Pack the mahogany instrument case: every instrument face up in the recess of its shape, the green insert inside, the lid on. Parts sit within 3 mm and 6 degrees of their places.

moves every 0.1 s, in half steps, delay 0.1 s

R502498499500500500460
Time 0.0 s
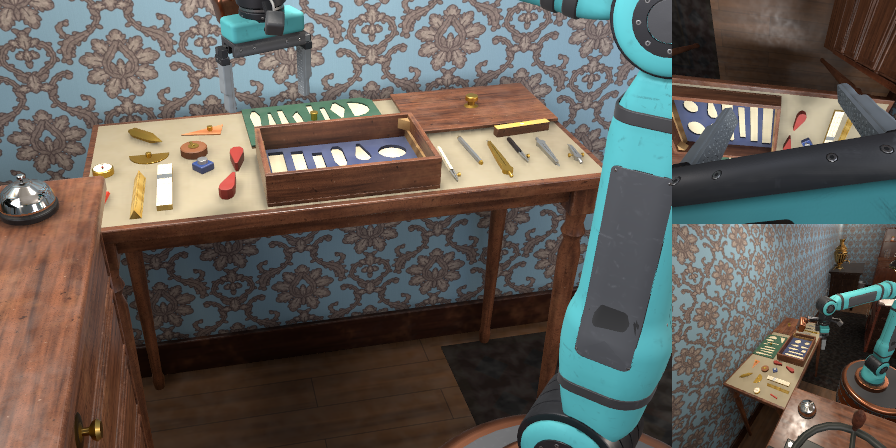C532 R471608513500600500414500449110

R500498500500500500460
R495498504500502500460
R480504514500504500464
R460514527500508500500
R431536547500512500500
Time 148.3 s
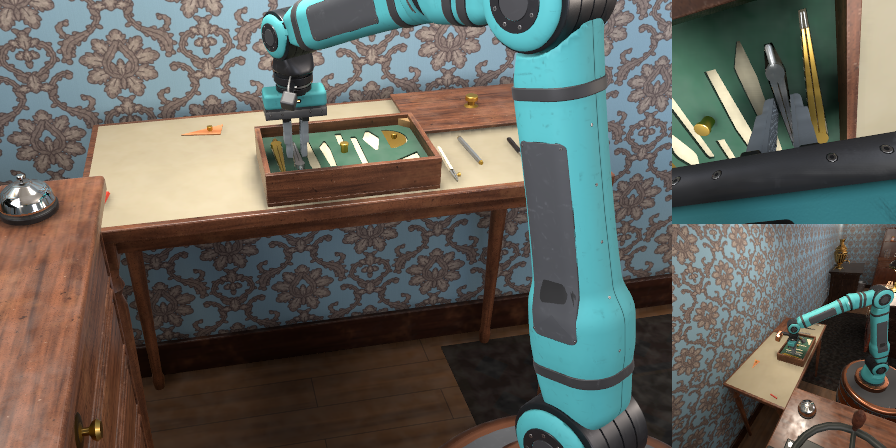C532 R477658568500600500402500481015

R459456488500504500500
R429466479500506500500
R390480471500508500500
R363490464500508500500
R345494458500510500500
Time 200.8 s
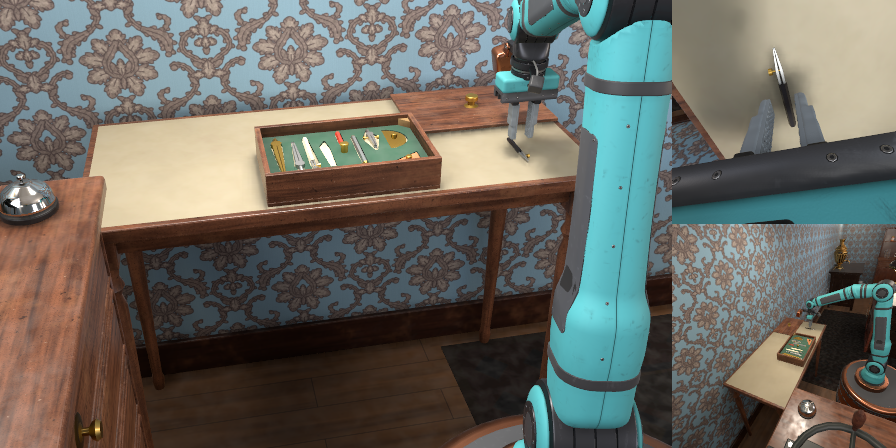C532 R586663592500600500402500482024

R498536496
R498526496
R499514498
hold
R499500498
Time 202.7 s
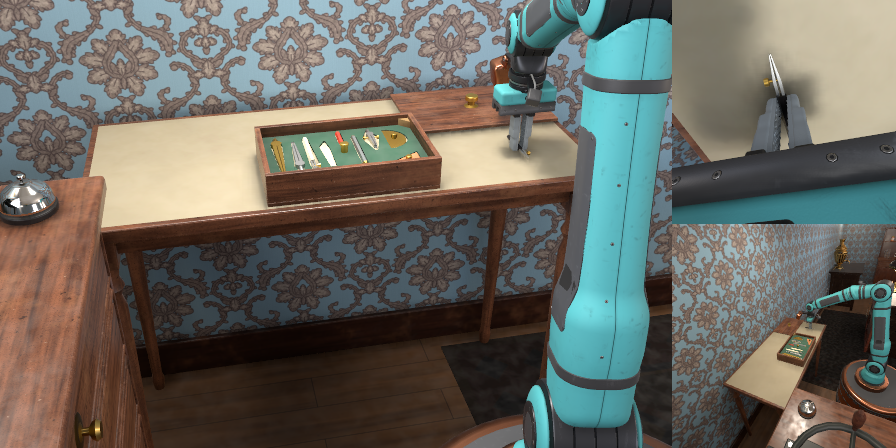C532 R586667591500600500402500482009

R470438492500472500500
R450434487500452500500
R426436481500428500500
R406442477500412500500
R396456475500400500500
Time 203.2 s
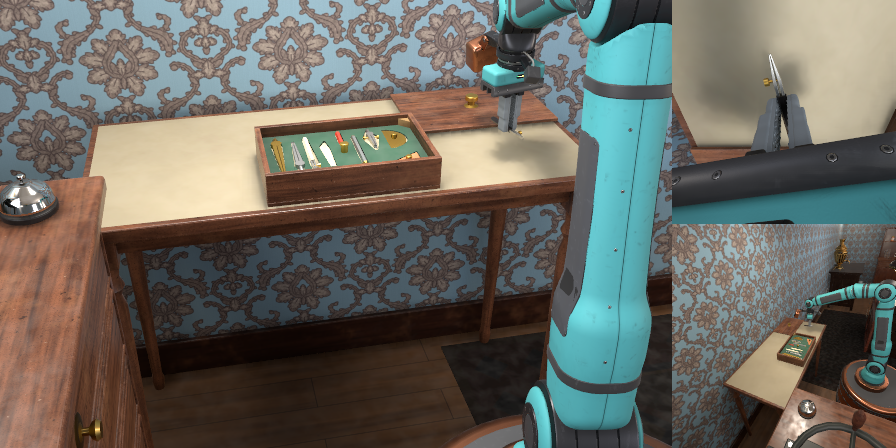C532 R577655590500600500411500454009

R391468473500396500500
R389480473498394501500
R388488472498394501500
R389496473499394503500
R389498473499394503500
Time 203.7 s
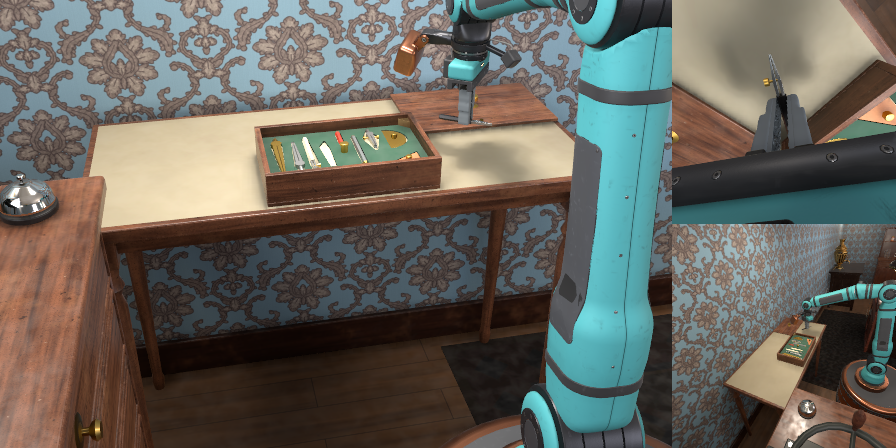C532 R555650585501600500465500406009

R389500473499394503500
R388500472498394501500
R388500472500394500500
R388498472500394500500
R389498473499394503500
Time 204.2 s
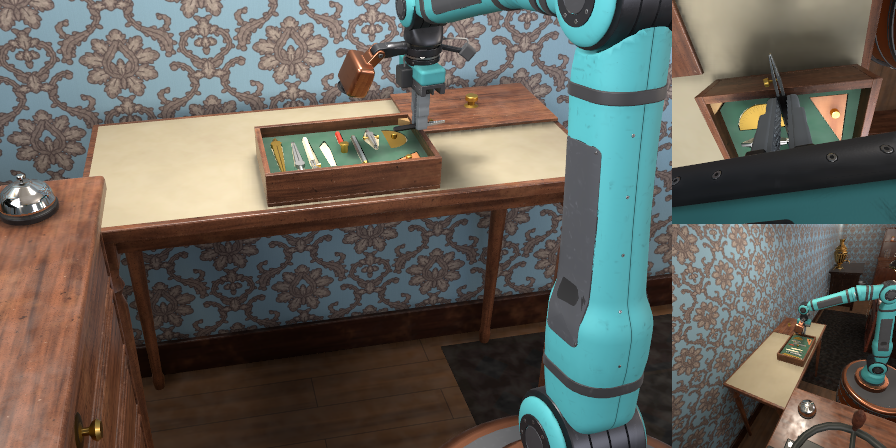C532 R533650580501600500538500407009

R389498473498394501500
R389498473498394501500
R389498473500394500500
R389500473499396503500
R394500474499398503500
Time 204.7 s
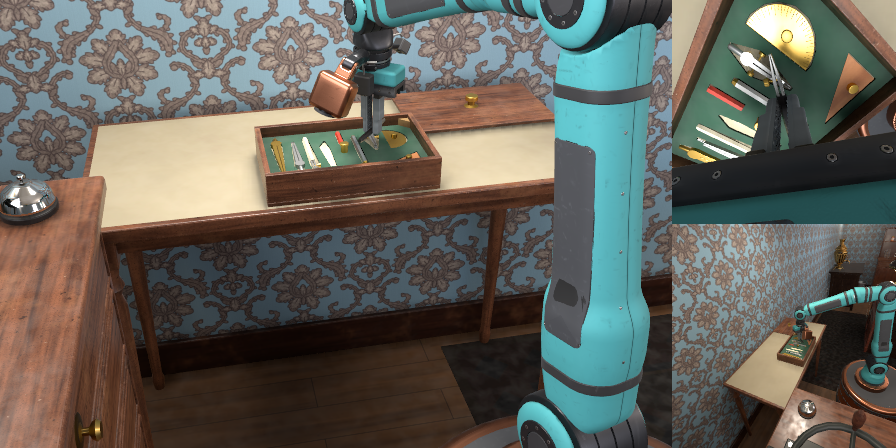C532 R510650575501600500591499458009

R404502478498408501500
R418504480500420500500
R442518484500444500500
R465530490501466502500
R484532494501484502500
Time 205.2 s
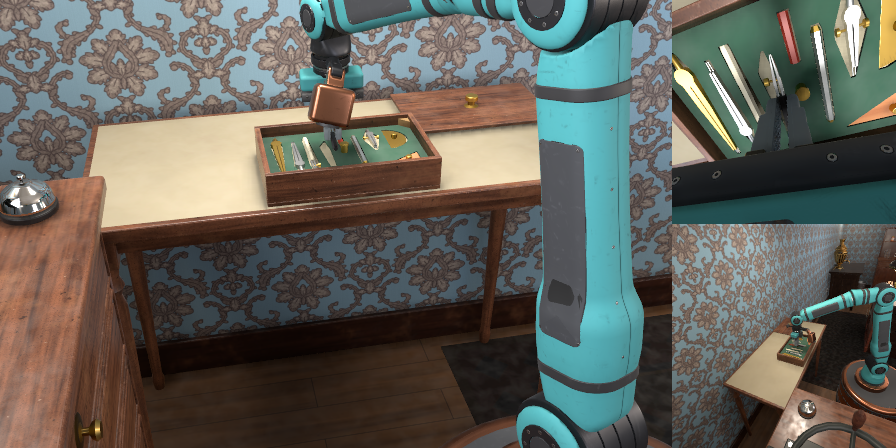C532 R493652572501600500599499514009

R495524498
R499514498
hold
hold
hold
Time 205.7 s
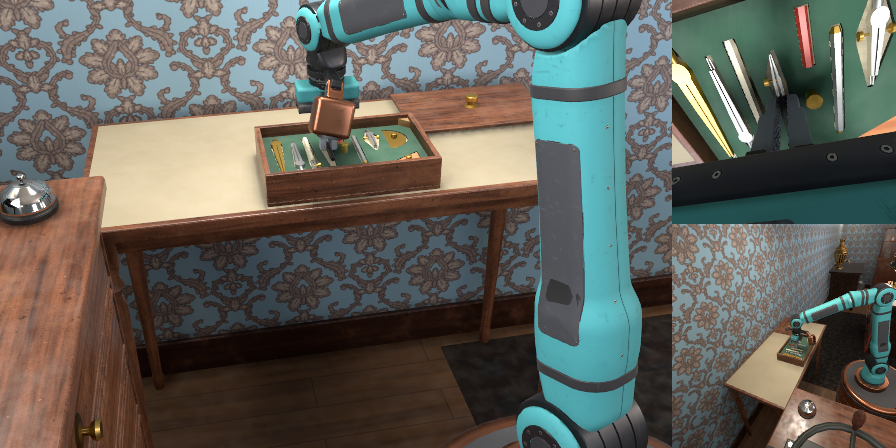C532 R491657572500600500598500519009

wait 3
R503496501
hold
hold
R502498499
hold
hold
R503500497
R503504497
R503508497
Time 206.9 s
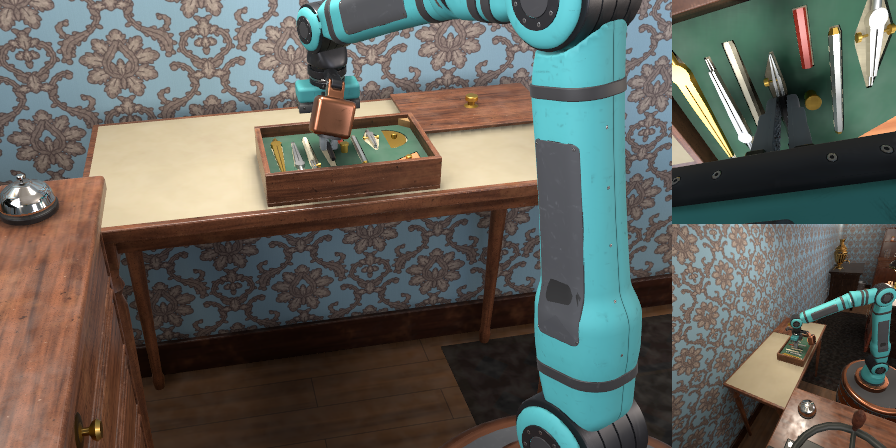C532 R491657572500600500598500519009

R501510497
R502510499
R500506500
hold
hold
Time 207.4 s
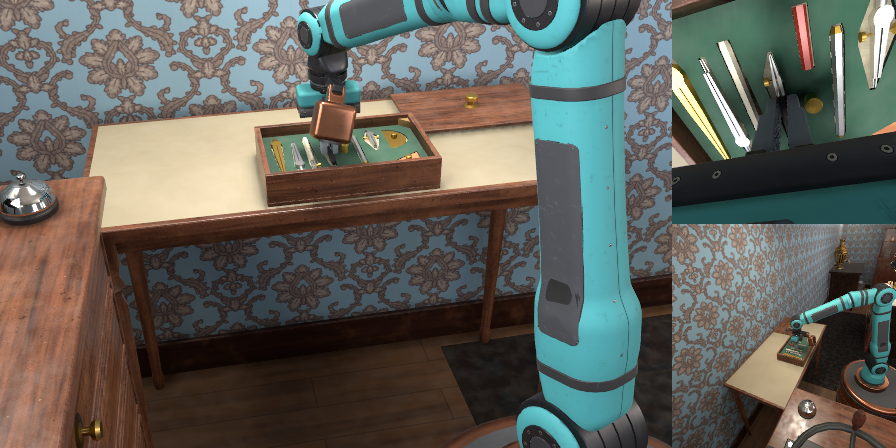C532 R492659572500600500598500519009

R501498497
hold
hold
R502498499499500498505
hold
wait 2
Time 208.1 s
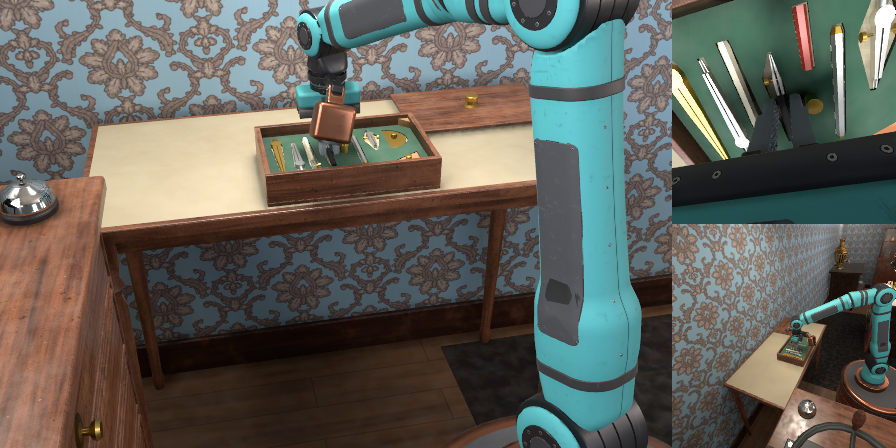C532 R492659572500600500598500519014

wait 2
R501492497
R501484497
R501466497
R502454499
R504454505500502500500
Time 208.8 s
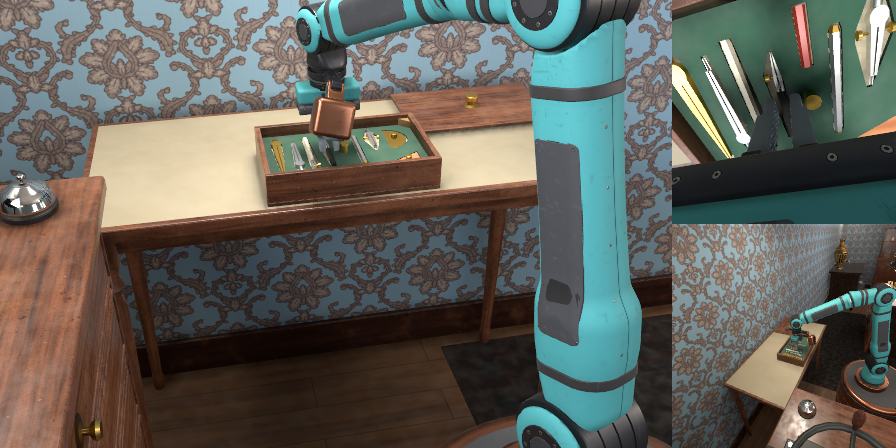C532 R492655571501600500598499519014

R514466511500506500500
R534480531500520500500
R557490553501534502500
R587494579500550500500
R608498598500562500500
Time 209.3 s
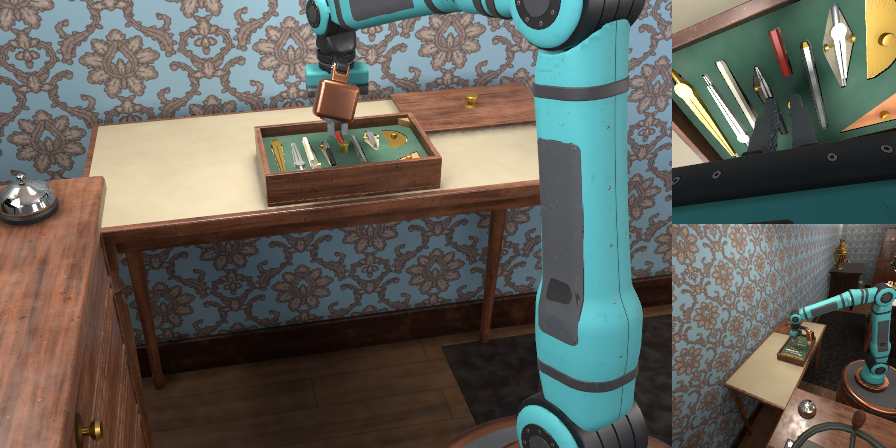C532 R497651577500600500600500507014

R620498610500568500500
R625498617500572500500
R628498618502574499500
R629498619502574499500
R631498619502574499500
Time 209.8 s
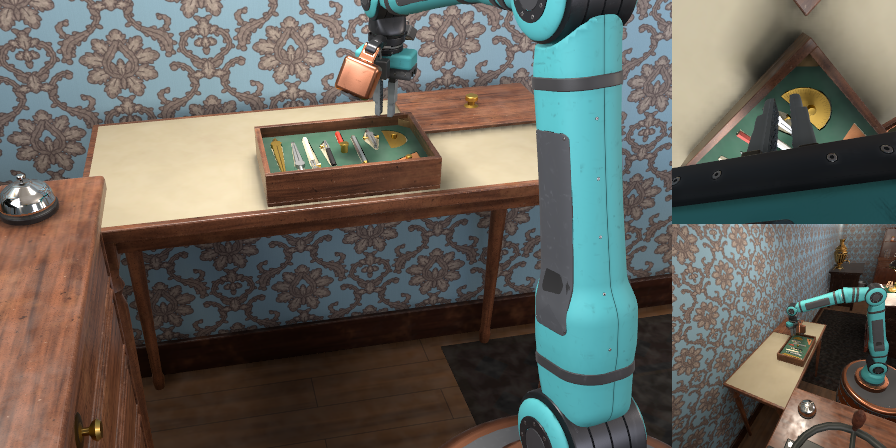C532 R524651602500600499589500455014

R630498617502574499500
R628502618501574497500
R628508618501574497500
R628516618501574497500
R625520617502572499500
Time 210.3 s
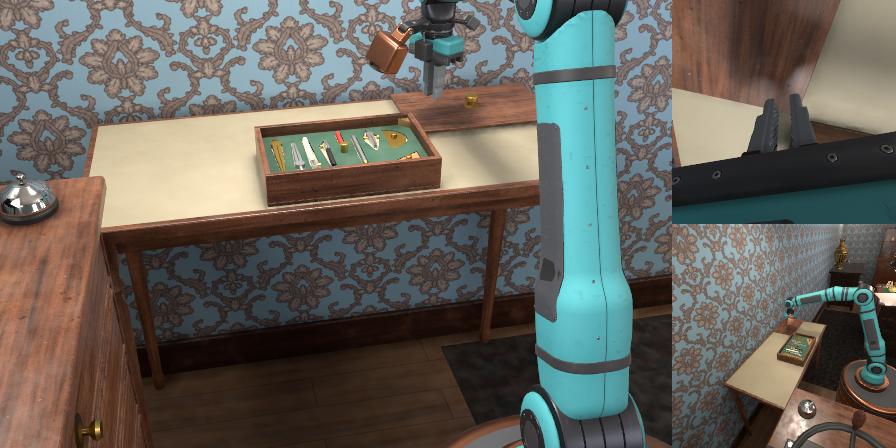C532 R551652626500600499555499416014

R613520604502566499500
R594518587502556499500
R567514560501540497500
R541508536503524497500
hold
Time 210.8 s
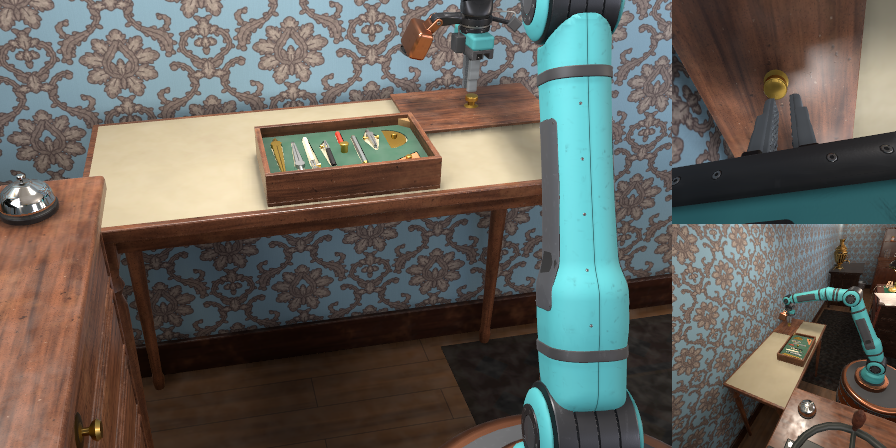C532 R568656641499600499522499402014

R505498506502504499500
hold
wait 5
R498496496
R498496495
hold
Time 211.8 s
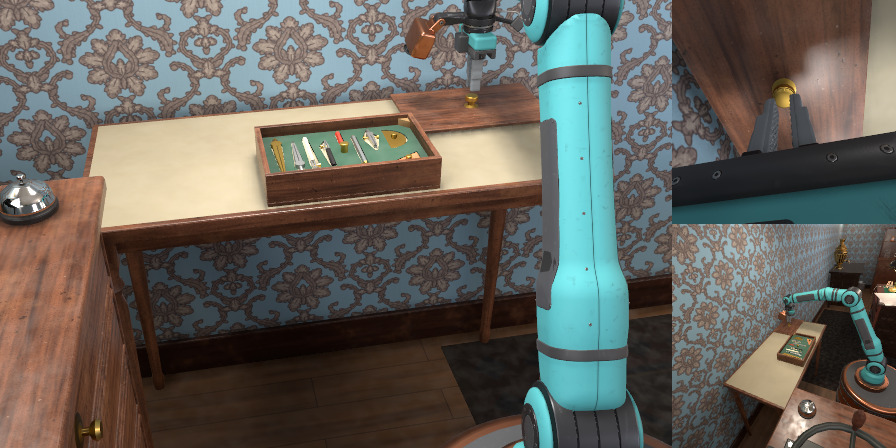C532 R570657643500600500519500402014

hold
hold
R499500498500500500527
R499504498
R499514498
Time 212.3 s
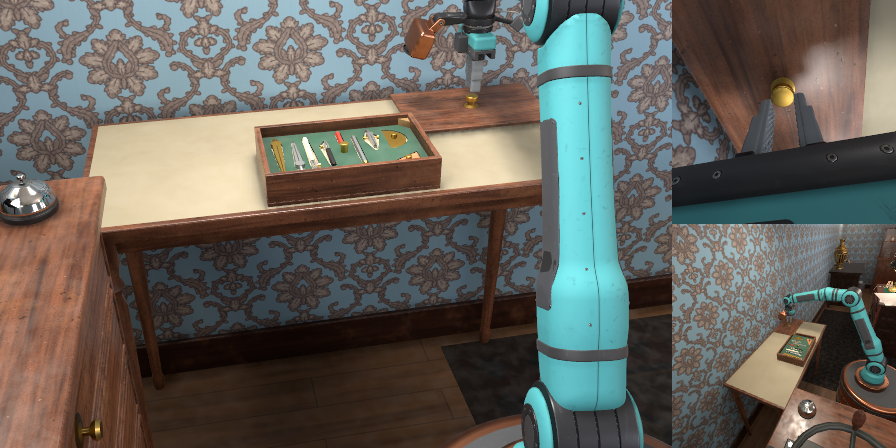C532 R569657643500600499519499402034

R500524500
R500530500
R500534500
R499530498
R498524496
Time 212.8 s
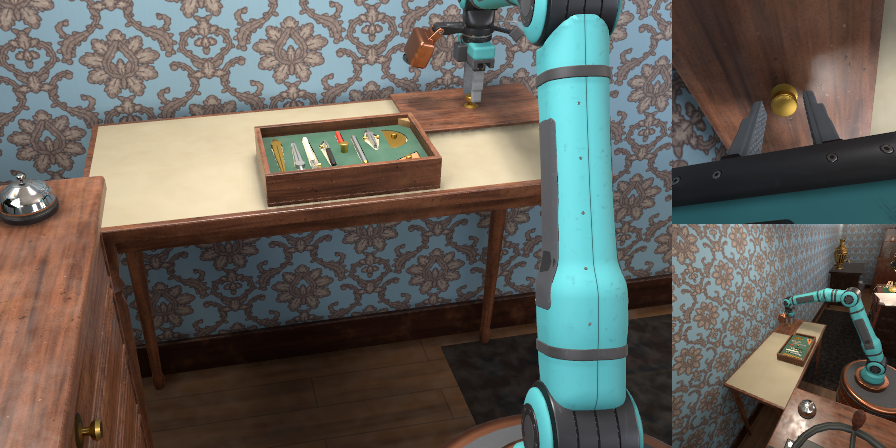C532 R570663643500600499519499402041

R498514496
R499506498
hold
hold
hold
R499498498502500499476
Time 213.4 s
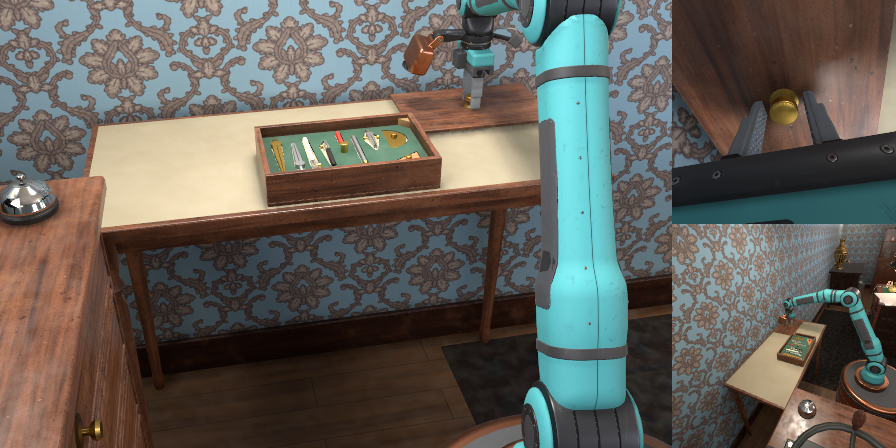C532 R569666643500600499519499402041

hold
hold
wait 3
R499488498
R499478498
R499450498
